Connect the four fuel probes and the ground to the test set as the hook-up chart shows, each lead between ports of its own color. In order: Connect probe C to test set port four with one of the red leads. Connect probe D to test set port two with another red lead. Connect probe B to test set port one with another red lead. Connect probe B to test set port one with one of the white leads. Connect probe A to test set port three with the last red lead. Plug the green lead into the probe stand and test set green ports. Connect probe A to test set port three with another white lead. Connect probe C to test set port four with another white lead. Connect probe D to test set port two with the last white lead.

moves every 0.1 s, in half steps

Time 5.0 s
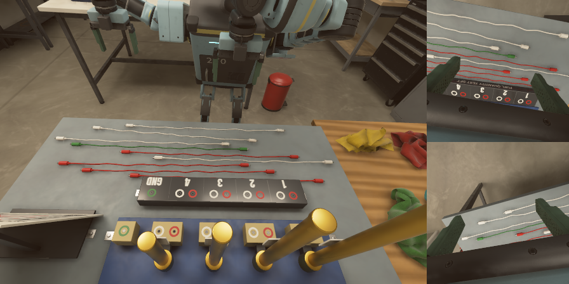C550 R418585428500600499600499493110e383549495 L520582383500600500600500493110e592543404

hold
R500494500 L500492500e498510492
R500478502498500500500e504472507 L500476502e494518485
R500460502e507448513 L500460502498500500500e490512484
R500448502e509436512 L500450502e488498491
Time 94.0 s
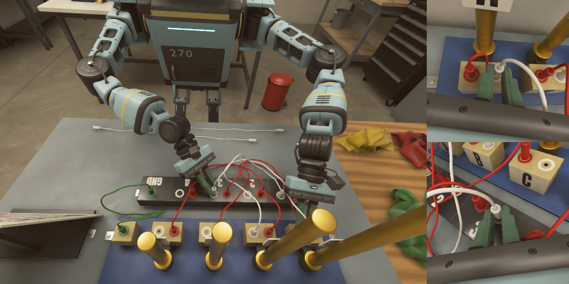C550 R509633316554563445429500430012e413586387 L562628286486564424402500518012e595574398

R498528500500500502500 L500528502
R496534502 L500532502
R494540502 L500538504504500500500
R494538502 L502538504
R494532502
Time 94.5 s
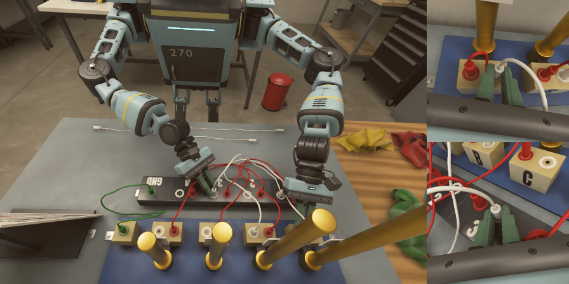C550 R509635316555561443429499430012e413588387 L562630286486561422402500518012e594576398

hold
hold
R494516502 L500514504
R494500502e500480494 L500500504
R494498502 L500498504
hold
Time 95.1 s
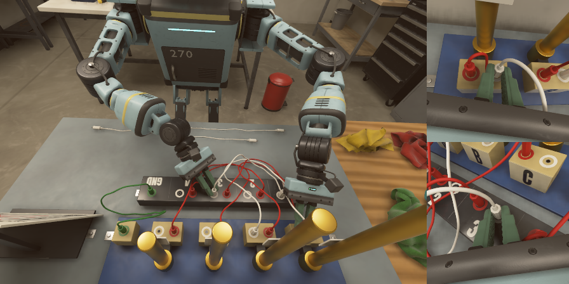C550 R509635316554564445429500430012e413586387 L562630286486564424402500518012e595575398

hold
R498498502500500500500 L498498502500500500500
hold
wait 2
R500500500 L500498502
hold
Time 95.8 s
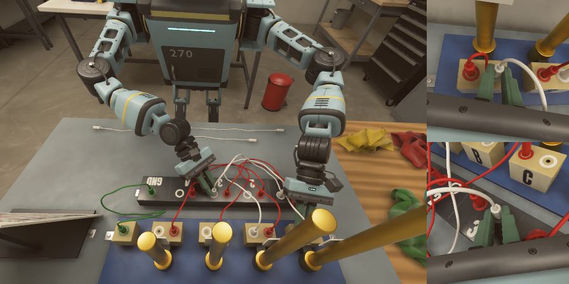C550 R509635316554564445429500430012e414586387 L562630286486564424402500518012e594575398

hold
hold
R500500500500500500510 L500498500500500500510
R500500500500500500508 L500498500500500500508
R500500502 L500500502
hold
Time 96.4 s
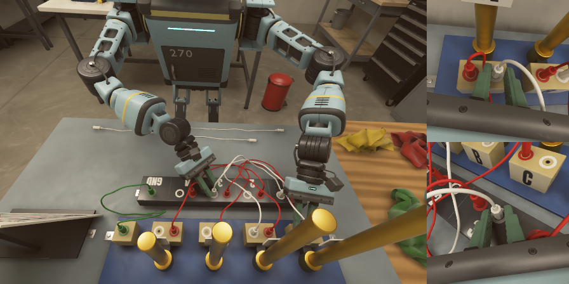C550 R509635316554564445429500430020e414586387 L562629286486564424402500518020e594575398

R496498504 L502500506
R478478518502500502500 L504480528504502498500
R463454537502500504500 L509460552508506492500
R453430549506496514500 L513444568516516482500
R447422555512490524500 L511444576524524474500
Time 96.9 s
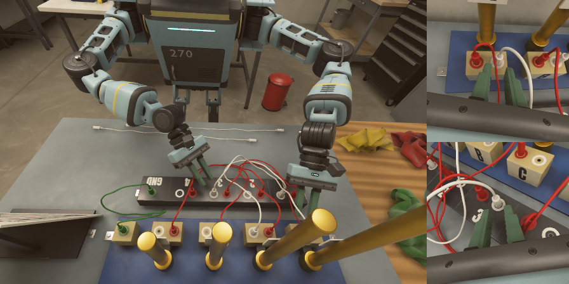C550 R502627323551567447429498429020e404580387 L564622296487569429403506524020e602569404

R445428555514488530500 L505454578530528468500
R437450555516486534500e464424507 L497472578531530464500
R417470559521484538500e458434513 L489484578531530464500
R399486565523482540500e450446519 L481494578530530466500
R389502570523482542500 L477504580530528468500
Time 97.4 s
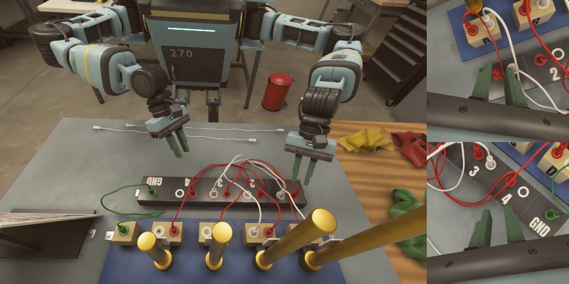C550 R481615338532587464442488420020e392562389 L563615316495587451418525552020e606559408

R385510570521484544500 L473508580530528468500e488472492
R383514570521484542500 L471510580530528466500e484470490
R381512570523482542500 L471510580530528466500
R381510568523482542500 L471510580530528466500
R383514568523484544500 L471514582530528466500
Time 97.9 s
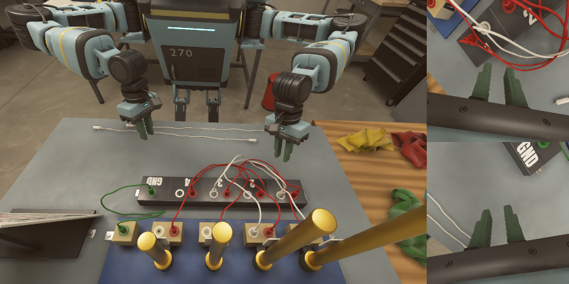C550 R450617356500599483460484410020e379555397 L556617338515595473443530577020e602553406

R381510568521484544500 L473510580530528468500
R381512568521484542500e462486529 L473510578530528468500
R381516566521484542500e462488529 L473516574528526468500e456482473
R383522566521484542500e464496528 L473522572528526468500
R389532562519484540500e466504526 L475530572528528468500
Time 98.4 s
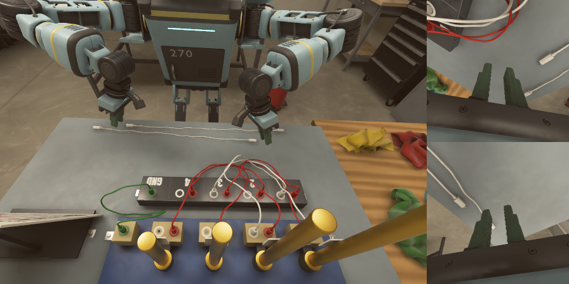C550 R418621373464593497479489403020e368552405 L549621358539592490473522594020e593549399

R393546559519486538500 L475546576530528466500
R397556555519488536500 L475556572528528466500
R405558551516488532500 L477556562526524470500
R425548541512490524500 L483546548520518478500
R450530529508494516500 L488530534512512484500
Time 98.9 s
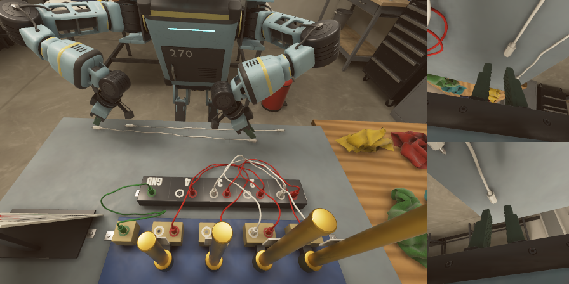C550 R393634387439579503493499400020e360559411 L543634375562579498500503600020e577555389

R476514514504498510500 L494514516506506492500
L500506504
L502502500
hold
R498504502 L502504500
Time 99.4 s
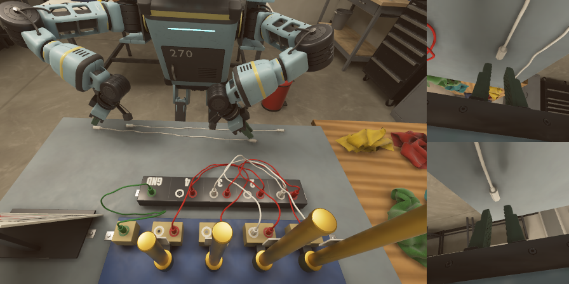C550 R390636388436576504494500400020e360560411 L543636378564577498502500600020e574557388

R488522502500498500500 L510520502500502500500
R480536502e492512506 L518536504500504500500
R482540502e496510502 L518540502500506500500
R486534500 L512534500
R494528500 L506526500500502500500
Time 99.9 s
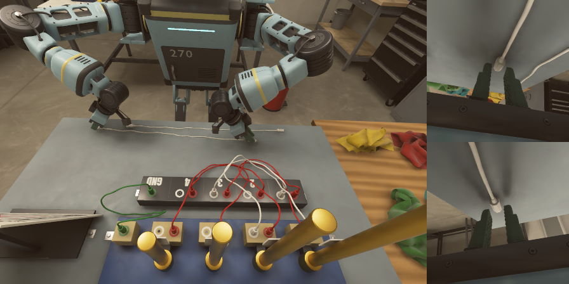C550 R386644389436576504494500400020e359563411 L546644378564577496505500600020e576561388

R498520500 L502520500
R500512500 L500512500
hold
hold
R500504500500500498480 L500504500502500500480
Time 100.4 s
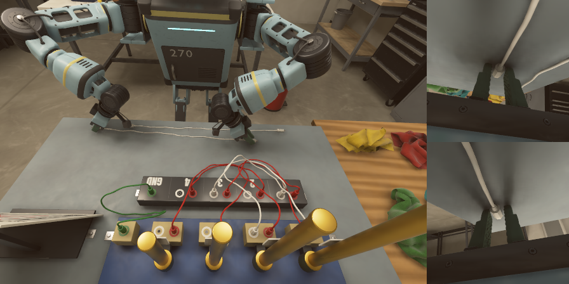C550 R386646389435576503494500400020e359564411 L547646378564576496506500600020e575562388

hold
L500504502
hold
hold
hold
R512478500498502492500 L488476504496494510500
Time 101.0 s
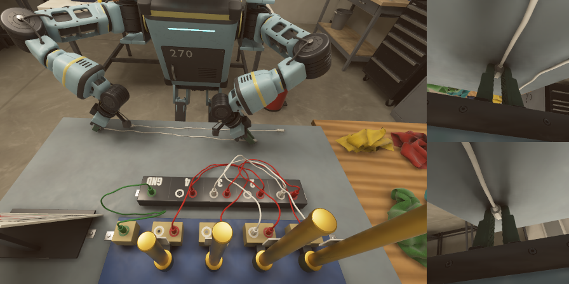C550 R386646389436577503494500400012e359564411 L547646378565576496506500600012e575562388

R526448498496504484500 L474448502488486520500
R542420491490508478500 L460422491480478528500e530444520
R556416481488510472500 L454418481476474532500
R573428459488512466500 L453430457474472534500
R587448441485514462500 L455454435475472536500
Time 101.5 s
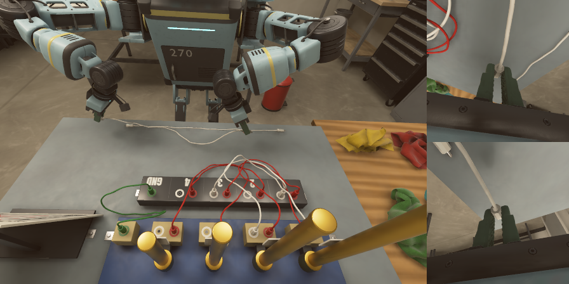C550 R398628385454589500486493401012e356556416 L536629374544589492484517597012e582552392

R595464427483514462500 L457470417475472536500
R597474421483512462500e530486470 L459480409475474536500
R599478419483512460500 L457482407472474534500
R599476417483514460500 L459482407472474534500e500508498
R597476417483514460500 L457482405473474536500e494506496
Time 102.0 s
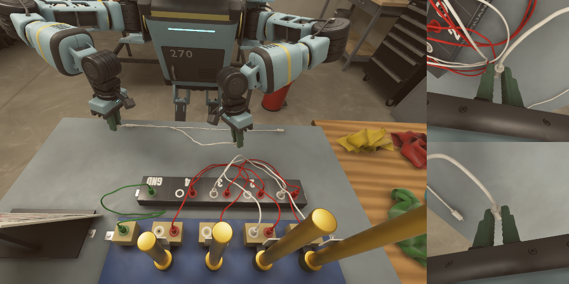C550 R422621367484598492472488405012e364554407 L526623353520596480456527586012e584553393

R597476417481514460500 L459482403473474536500
R599476419481514460500 L459482403473472536500
R597478417483514460500 L459482403473472536500
R595476417483512462500 L459480405472474534500
R595474417481512462500 L459480405472474534500
